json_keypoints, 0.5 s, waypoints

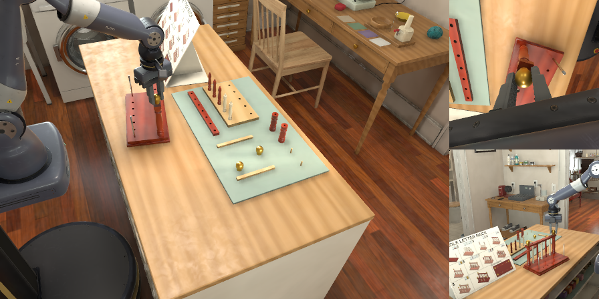R 488 53 184, 0 -1 -100, -93 -37 1, 25. Base. Camera 288 -871 891, 31 63 -71, 91 -40 4
{"arm": {"points": [488.2, 54.0, 304.1, 508.6, 61.7, 184.0, 467.0, 45.0, 184.2]}, "base": [0.0, 0.0, 0.000]}

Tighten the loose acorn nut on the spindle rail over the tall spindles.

{"arm": {"points": [488.1, 54.6, 303.4, 495.6, 46.6, 183.5, 480.4, 59.6, 183.3]}, "base": [0.0, 0.1, 0.000]}
